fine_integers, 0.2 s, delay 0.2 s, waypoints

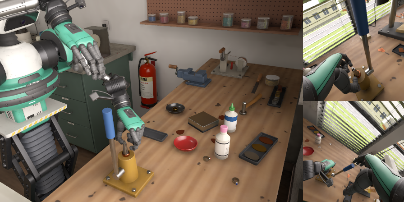R 431 -6 432, 0 0 -100, 100 0 0, 93, tips 15 -7 124, 21 100 126, 4 101 125, -12 101 122, -28 100 104. L 493 49 141, 0 -28 -96, -99 16 -5, 22, tips 17 -21 106, 16 -73 107, 6 -43 74, -10 -39 65, -22 -39 59. Camera 985 -458 680, -53 71 -46, 82 57 -5
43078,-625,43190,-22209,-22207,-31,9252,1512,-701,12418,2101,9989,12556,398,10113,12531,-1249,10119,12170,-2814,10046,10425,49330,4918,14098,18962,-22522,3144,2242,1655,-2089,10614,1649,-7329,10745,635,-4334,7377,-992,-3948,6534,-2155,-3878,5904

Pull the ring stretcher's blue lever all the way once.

43056,-628,43217,-22205,-22209,-33,7227,1510,495,12408,2103,8807,12539,397,8906,12530,-1249,8912,12170,-2810,9590,10650,49337,4960,16450,18958,-22527,3149,2707,1583,-1765,10606,1596,-7642,10727,636,-4335,7388,-988,-4047,6601,-2128,-3883,5917
